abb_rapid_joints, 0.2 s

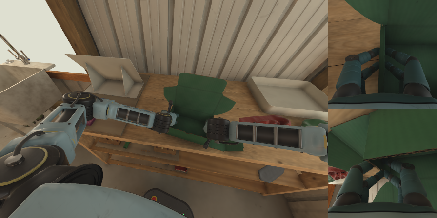R joints 97 28 -115 116 -131 78 -158, 495 -92 912, 59 -13 -80, 22 98 1, 0, tips 18 -7 130, 19 5 129, -19 8 129, -19 -1 128. L joints 68 46 -95 122 -161 79 0, 507 144 893, 72 7 -69, 7 -100 -3, 5, tips 19 11 127, 19 -10 127, -19 -10 127, -19 11 128. Torso joints 699. Base. Head 22 48. Camera 122 29 1398, 62 25 -74, 38 -93 0
T_ROB_R: MoveAbsJ [97.1,27.7,-115.5,115.6,-131.5,77.7,-158.2], vmax, fine, tool0;
T_ROB_R: g_MoveTo 0.0;
T_ROB_R: Set_thumb [18.3,-7.0,129.7];
T_ROB_R: Set_index [18.6,5.5,129.5];
T_ROB_R: Set_middle [-18.6,8.0,129.4];
T_ROB_R: Set_ring [-18.6,-1.3,128.1];
T_ROB_L: MoveAbsJ [68.3,46.3,-95.5,121.9,-161.2,79.2,0.5], vmax, fine, tool0;
T_ROB_L: g_MoveTo 4.7;
T_ROB_L: Set_thumb [18.6,11.0,126.9];
T_ROB_L: Set_index [18.6,-9.8,127.0];
T_ROB_L: Set_middle [-18.6,-10.0,126.6];
T_ROB_L: Set_ring [-18.6,10.8,127.6];
Set_torso [698.9];
Set_base [0.0,0.0,0.0];
Set_head [22.0,48.0];

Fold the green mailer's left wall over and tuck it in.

T_ROB_R: MoveAbsJ [96.6,27.4,-115.7,114.9,-131.6,77.2,-158.3], vmax, fine, tool0;
T_ROB_R: g_MoveTo 0.1;
T_ROB_R: Set_thumb [19.3,17.0,114.7];
T_ROB_R: Set_index [14.6,-26.5,106.5];
T_ROB_R: Set_middle [-18.6,-24.9,105.4];
T_ROB_R: Set_ring [-18.6,27.3,105.6];
T_ROB_L: MoveAbsJ [67.3,46.2,-96.6,121.2,-163.7,78.0,1.3], vmax, fine, tool0;
T_ROB_L: g_MoveTo 0.0;
T_ROB_L: Set_thumb [18.6,11.0,127.9];
T_ROB_L: Set_index [18.6,-4.8,125.0];
T_ROB_L: Set_middle [-18.6,-7.0,125.6];
T_ROB_L: Set_ring [-18.6,3.8,124.6];
Set_torso [697.6];
Set_base [0.0,-0.1,0.0];
Set_head [21.9,48.0];
